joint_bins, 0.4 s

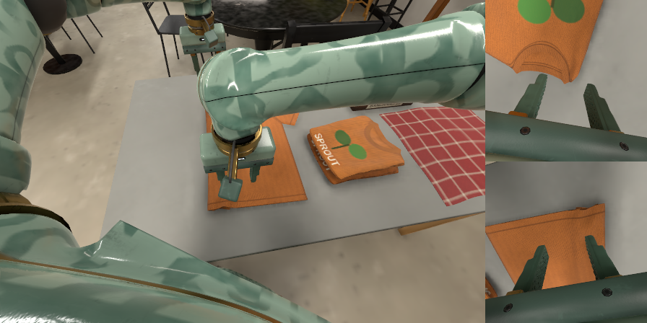R joints 116 -7 -98 103 128 -92 104, 336 104 114, 0 1 -100, -53 85 1, 50. L joints 117 38 -117 66 136 -94 84, 628 327 115, 1 -1 -100, -54 84 -1, 50. Torso joints 236. Base. Camera 175 27 455, 49 21 -84, 39 -92 0

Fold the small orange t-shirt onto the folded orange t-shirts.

128 128 128 128 128 128 128 116 128 128 128 128 128 128 128 116 128 142 101 124
